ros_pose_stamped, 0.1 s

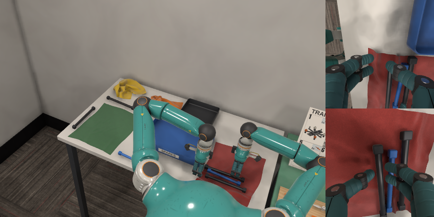R 433 -55 40, -16 -1 -99, -99 1 16, 17, tips 0 -18 145, 12 16 146, -12 17 147. L 348 96 65, 1 0 -100, 100 -3 1, 20, tips 0 19 145, 12 -18 146, -12 -18 146. Base. Camera -567 -84 1163, 71 29 -64, 42 -91 5
right_pose: {position: {x: 0.4326, y: -0.0547, z: 0.0400}, orientation: {x: 0.702, y: -0.708, z: -0.054, w: 0.059}}
right_gripper: {position: 0.0170}
right_thumb: {thumb_x: 0.0000, thumb_y: -0.0175, thumb_z: 0.1452}
right_index: {index_x: 0.0115, index_y: 0.0164, index_z: 0.1464}
right_middle: {middle_x: -0.0115, middle_y: 0.0168, middle_z: 0.1466}
left_pose: {position: {x: 0.3480, y: 0.0957, z: 0.0651}, orientation: {x: 0.719, y: 0.695, z: 0.002, w: 0.003}}
left_gripper: {position: 0.0197}
left_thumb: {thumb_x: 0.0000, thumb_y: 0.0188, thumb_z: 0.1452}
left_index: {index_x: 0.0115, index_y: -0.0180, index_z: 0.1463}
left_middle: {middle_x: -0.0115, middle_y: -0.0181, middle_z: 0.1463}
base: {forward: 0.0000, left: 0.0000, turn_left: 0.000}

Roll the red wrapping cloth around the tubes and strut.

right_pose: {position: {x: 0.4337, y: -0.0523, z: 0.0358}, orientation: {x: 0.705, y: -0.707, z: -0.045, w: 0.046}}
right_gripper: {position: 0.0175}
right_thumb: {thumb_x: 0.0000, thumb_y: -0.0178, thumb_z: 0.1453}
right_index: {index_x: 0.0115, index_y: 0.0167, index_z: 0.1465}
right_middle: {middle_x: -0.0115, middle_y: 0.0172, middle_z: 0.1467}
left_pose: {position: {x: 0.3480, y: 0.0958, z: 0.0651}, orientation: {x: 0.719, y: 0.695, z: 0.002, w: 0.003}}
left_gripper: {position: 0.0200}
left_thumb: {thumb_x: 0.0000, thumb_y: 0.0187, thumb_z: 0.1455}
left_index: {index_x: 0.0115, index_y: -0.0184, index_z: 0.1464}
left_middle: {middle_x: -0.0115, middle_y: -0.0184, middle_z: 0.1464}
base: {forward: 0.0000, left: -0.0001, turn_left: 0.000}
